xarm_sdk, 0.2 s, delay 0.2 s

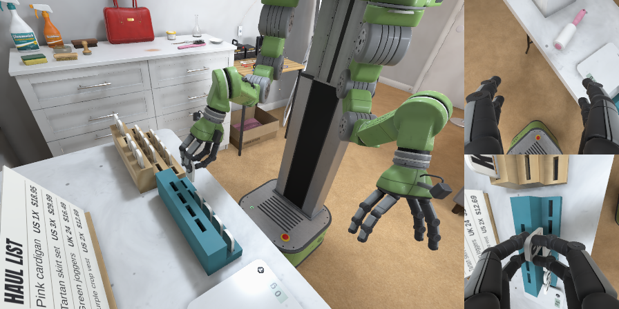R 596 9 143, 40 -3 -92, -91 9 -40, 3, tips 18 -26 148, 18 -7 134, -18 -8 134, -18 -27 148. L 421 490 187, 37 31 -88, 74 -67 8, 126, tips 18 74 147, 18 -74 147, -18 -74 147, -18 74 147. Base. Camera 895 496 611, -54 -59 -60, -77 64 6
right.set_servo_cartesian([595.5, 9.3, 143.1, -156.7, 0.5, -95.5])
right.set_gripper_position(21)
right.move_thumb(18.4, -26.1, 148.1)
right.move_index(18.4, -7.0, 133.7)
right.move_middle(-18.4, -7.7, 133.7)
right.move_ring(-18.4, -27.0, 147.6)
left.set_servo_cartesian([421.2, 490.1, 186.8, 175.1, -28.1, 50.3])
left.set_gripper_position(850)
left.move_thumb(18.4, 74.0, 146.6)
left.move_index(18.4, -74.1, 146.5)
left.move_middle(-18.4, -74.1, 146.5)
left.move_ring(-18.4, 74.1, 146.5)
base.move(0.0, 0.0, 0.0)

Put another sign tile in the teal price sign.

right.set_servo_cartesian([597.4, 9.7, 116.6, -157.1, 0.1, -95.0])
right.set_gripper_position(0)
right.move_thumb(18.4, -22.1, 147.5)
right.move_index(18.4, -9.4, 132.4)
right.move_middle(-18.4, -10.3, 132.3)
right.move_ring(-18.4, -23.3, 146.7)
left.set_servo_cartesian([421.2, 489.8, 186.9, 175.1, -28.1, 50.3])
base.move(0.0, 0.1, 0.0)
